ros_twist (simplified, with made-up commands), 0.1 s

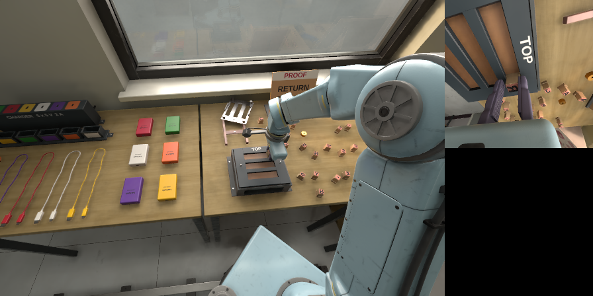R 392 325 83, 1 0 -100, 72 69 1, 25. Base. Camera -4 229 628, 45 35 -82, 62 -78 0

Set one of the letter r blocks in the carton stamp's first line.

twist: {linear: {x: 0.000, y: 0.000, z: 0.000}, angular: {x: 0.00, y: 0.00, z: 0.00}}
gripper: {position: 0.033}
cmd_vel: {linear: {x: 0.000, y: 0.000}, angular: {z: 0.00}}
